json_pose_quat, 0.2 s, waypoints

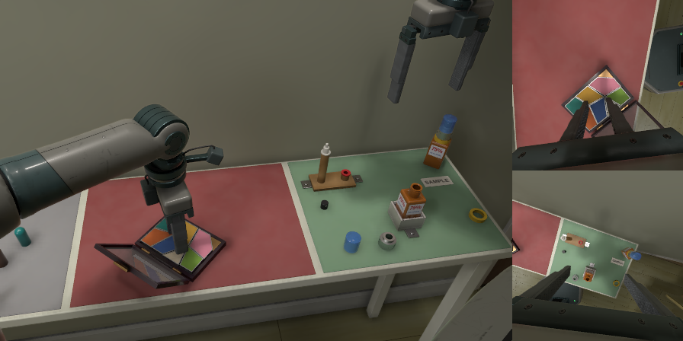R 599 -433 1050, 0 0 -100, -6 -100 0, 128. L 630 65 811, 0 0 -100, -100 0 0, 43. Camera 85 150 1489, 67 -31 -68, -40 -92 2
{"right": {"position": [0.599, -0.433, 1.050], "rotation": [0.002, -1.000, 0.031, 0.001], "gripper": 0.128}, "left": {"position": [0.630, 0.065, 0.811], "rotation": [0.000, 0.707, -0.707, -0.002], "gripper": 0.043}}

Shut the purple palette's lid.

{"left": {"position": [0.627, 0.070, 0.836], "rotation": [0.000, 0.716, -0.698, -0.003]}}
